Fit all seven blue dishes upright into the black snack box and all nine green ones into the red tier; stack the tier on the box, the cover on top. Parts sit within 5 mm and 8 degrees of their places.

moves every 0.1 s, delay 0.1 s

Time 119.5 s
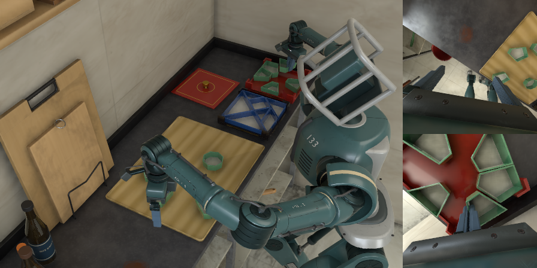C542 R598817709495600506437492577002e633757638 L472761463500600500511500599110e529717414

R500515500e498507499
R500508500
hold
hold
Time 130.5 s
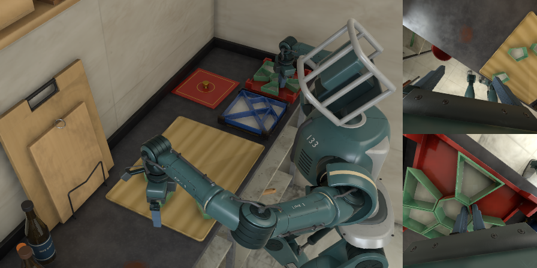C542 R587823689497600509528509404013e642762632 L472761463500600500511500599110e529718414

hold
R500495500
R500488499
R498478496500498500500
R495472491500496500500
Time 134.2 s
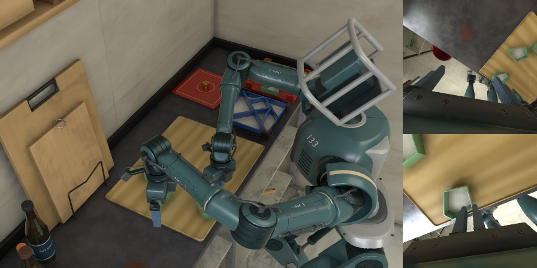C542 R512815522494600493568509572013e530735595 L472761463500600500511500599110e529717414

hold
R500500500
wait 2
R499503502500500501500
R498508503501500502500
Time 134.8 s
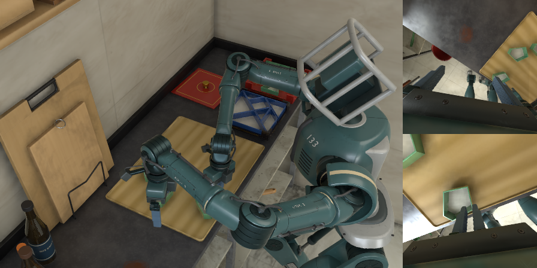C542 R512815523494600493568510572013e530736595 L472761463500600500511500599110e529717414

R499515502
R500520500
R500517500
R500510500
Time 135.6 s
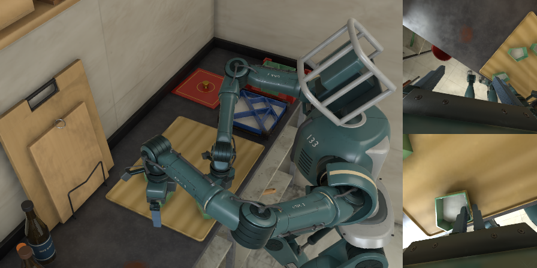C542 R511824523492599493568510572013e530740594 L472761463500600500511500599110e529717414

hold
hold
hold
hold
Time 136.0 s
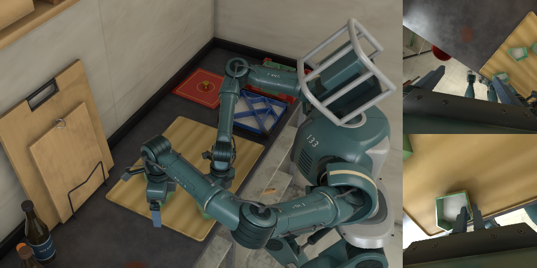C542 R511824523492599493569510572012e530740594 L472761463500600500511500599110e529717414

hold
hold
hold
R500495500
R500489501
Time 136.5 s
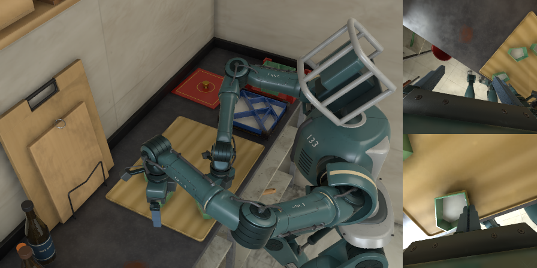C542 R511824523492600494569510572002e530740594 L472761463500600500511500599110e529717414

R500478503500499500500
R501469507500497500500
R505468520500493500500e513478524
R508474535500489500500
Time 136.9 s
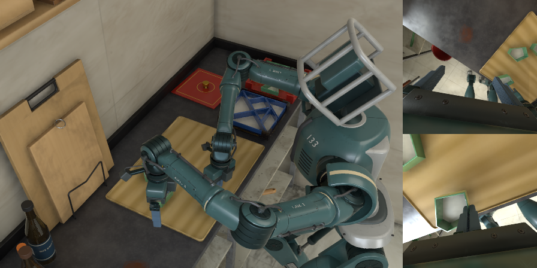C542 R512812527493599493565510575002e533733600 L472761463500600500511500599110e529718414

R511485548500486500500
R514494556500483500500
R515499559500482500500
R514500559500482500500e546502546
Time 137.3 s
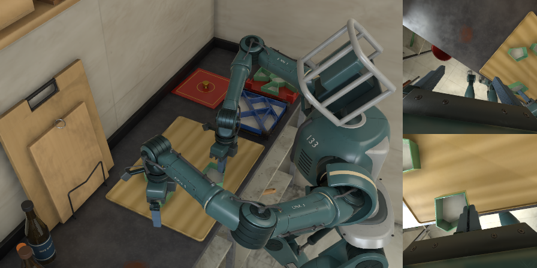C542 R517808547494599491548511587002e543731616 L472761463500600500511500599110e529718415

R515501559501482500500e550503542
R515500560501482500500e553507537
R514500559501482499500e553510531
R514501560501482499500e554511525
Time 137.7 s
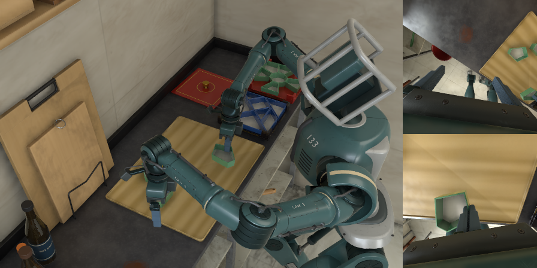C542 R524808576498599490520510597002e570734638 L472761463500600500511500599110e529717414

R514501560501482500500e555511520
R515499560501482500500e554513515
R515499560501481500500e549513509
R515500560500481500500
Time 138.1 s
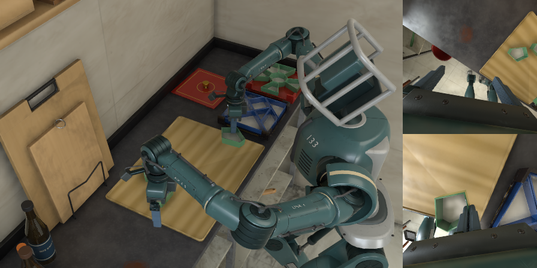C542 R531808602500599490493510599002e594740645 L472761463500600500511500599110e529718414

R514500560500482500500
R514500561501482500500
R514500560501481500500
R515500560501481500500
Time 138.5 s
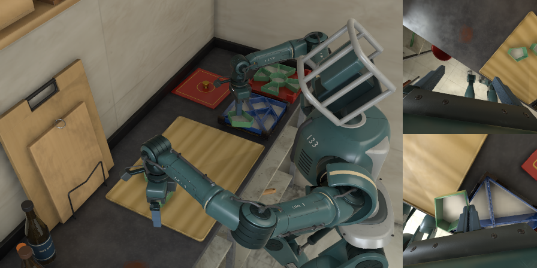C542 R536808624502599490470511595002e606744646 L472761463500600500511500599110e529718414

R514499560501482500500
R515500561501481499500
R514500560501481499500
R514499560501482500500
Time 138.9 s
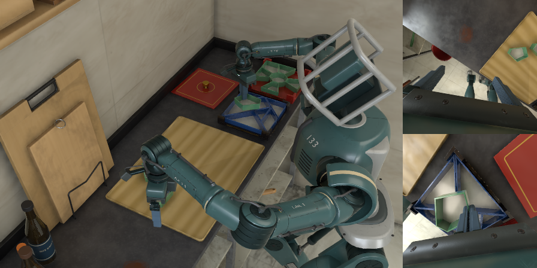C542 R543808650505599491445511583002e614746645 L472761463500600500511500599110e529718414

R514499560501482500500
R514500560501481500500
R513500560501481500500
R512500558501482500500
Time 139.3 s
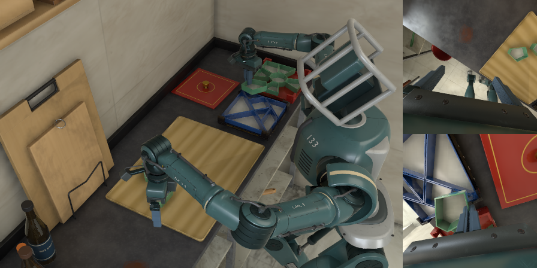C542 R550808679507599493423510562002e611745645 L472761463500600500511500599110e529718414

R510502549501485500500
R507505538501488500500
R503508523501492499500
R500509510
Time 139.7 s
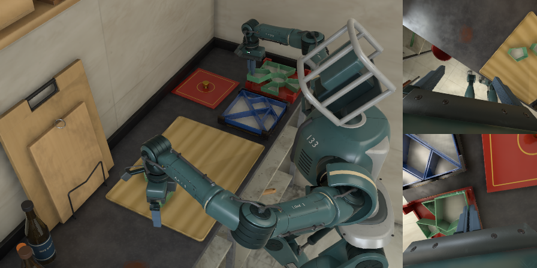C542 R554810695508600494413510549002e603744646 L472761463500600500511500599110e529718414

R499507502501499500500
hold
hold
R499500500
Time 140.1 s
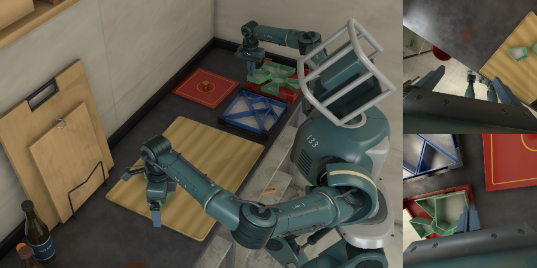C542 R554812696508600495412510547002e601744646 L472761463500600500511500599110e529718414

hold
hold
hold
R503501501
R506503502
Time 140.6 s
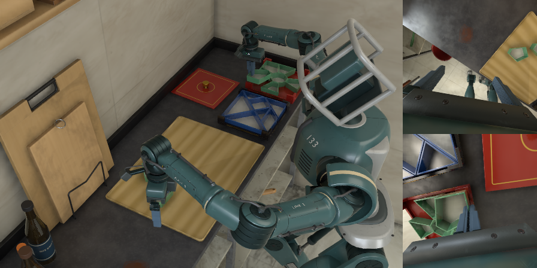C542 R554813696508600495412510547002e601744646 L472761463500600500511500599110e529718414

R505509502
R502514501
R500517500
R500517500
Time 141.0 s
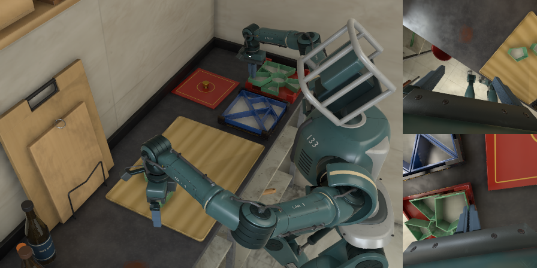C542 R556817697508600495412510547002e601744646 L472761463500600500511500599110e529718414

R500513500
R500509500
hold
hold
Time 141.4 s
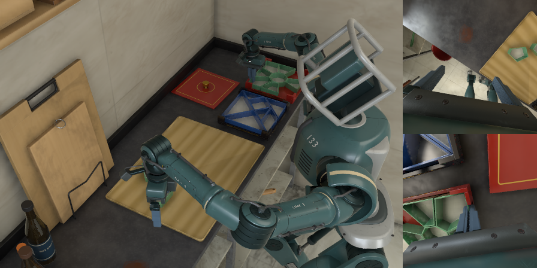C542 R556822697508600496412509547002e599745646 L472761463500600500511500599110e529718414

hold
R500501500500500500511
hold
R499502500
hold
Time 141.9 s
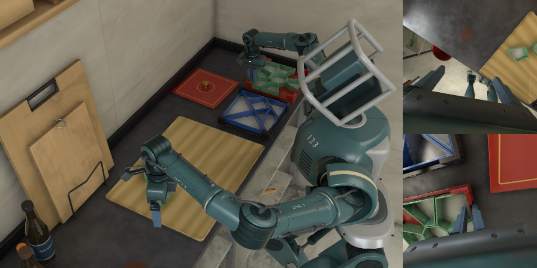C542 R556822697508600496412509547013e599745646 L472761463500600500511500599110e529718414

R499499500
R499494500
R499485498
R497475496
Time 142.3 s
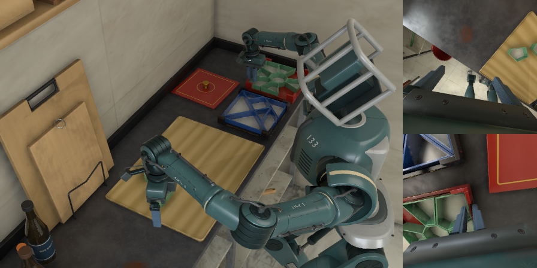C542 R555819697508600496412509547013e600745646 L472761463500600500511500599110e529718414

R491474488500497501500
R482483475500494501500
R474492464500491501500
R468498456500489501500
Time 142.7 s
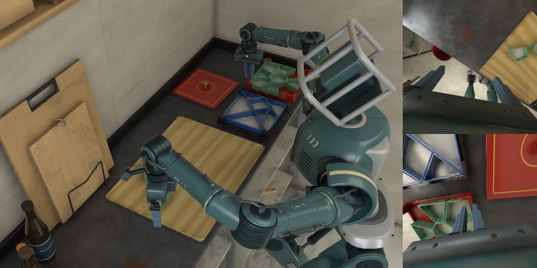C542 R550811689507600496409508542013e604744646 L472761463500600500511500599110e529718414

R466500453501488502500
R465500451500488502500
R465500451500488502500
R464500451500488502500
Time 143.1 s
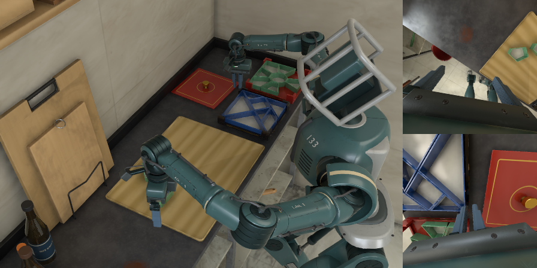C542 R533811666505600499403505523013e601744646 L472761463500600500511500599110e529718415

R465500452500488502500
R465500451500488502500e475494498 Le500500500
R465500451499488502500
R465499451499488503500
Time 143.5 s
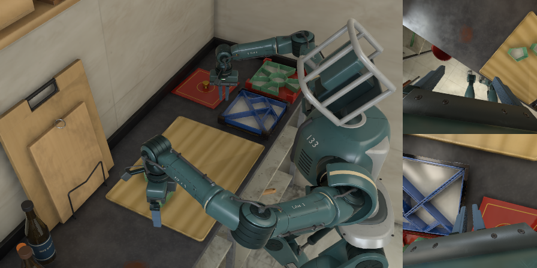C542 R518811645502600500400502505013e590742645 L472761463500600500511500599110e529718415

R466501451499489502500
R465500451500488502500
R465500451500488502500
R465500450499488503500e462495485
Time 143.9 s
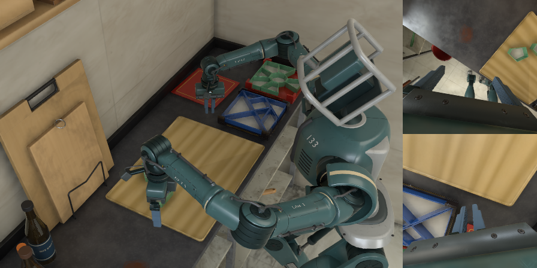C542 R505811626500600500401500489013e579741642 L472761463500600500511500599110e529717415

R465500451499488503500
R465500451499488502500
R465500451499488502500
R465500451499488502500
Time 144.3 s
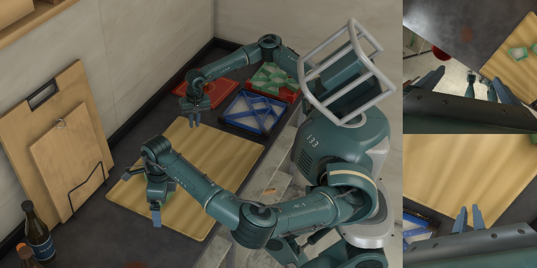C542 R490811605497600499404497471013e562740634 L472761463500600500511500599110e529717414

R466500451499488502500
R466500450499488502500
R465500450499488503500
R465499451499488503500e467502458
